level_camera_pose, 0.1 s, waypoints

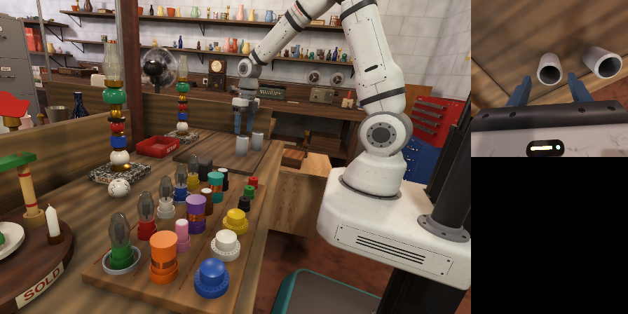R 51 225 929, 0 100 0, 67 0 74, 61. Camera 340, 3 35 94, 100 -9 0
R513556482500600500567500574061

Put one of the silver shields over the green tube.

R513558482500600499568500573061
